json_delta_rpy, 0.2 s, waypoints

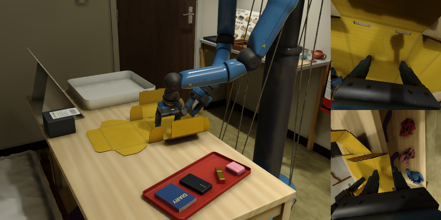R 376 -34 16, 67 1 -74, -74 0 -67, 40. L 527 56 18, 0 -24 -97, 100 1 0, 79. Base. Camera 1072 1240 663, -38 -83 -40, -91 41 0

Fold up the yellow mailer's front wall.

{"right": {"position": {"x": 6.0, "y": -0.1, "z": 15.5}, "rotation": {"roll": 0.0, "pitch": 1.5, "yaw": 0.0}}, "left": {"position": {"x": -1.4, "y": -0.1, "z": -7.0}, "rotation": {"roll": 0.1, "pitch": 0.4, "yaw": 0.0}, "grip": 0.85}, "base": {"forward": -0.1, "left": -0.1, "turn_left": 0.0}}
